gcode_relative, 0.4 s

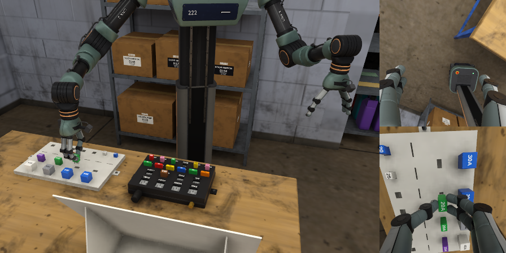R 419 -553 57, 6 -3 -100, 89 -45 7, 11, tips 0 -15 145, 12 14 146, -12 13 146. L 512 351 204, 0 0 -100, 0 -100 0, 126, tips 0 75 145, 12 -74 147, -12 -74 147. Base. Camera 1380 -331 678, -86 17 -48, 19 98 1

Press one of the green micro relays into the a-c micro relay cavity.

T1 G91 G1 X26.4 Y55.1 Z33.9 A0.0 B0.0 C0.5 S0.0
T2 G91 G1 X-0.4 Y-0.2 Z0.2
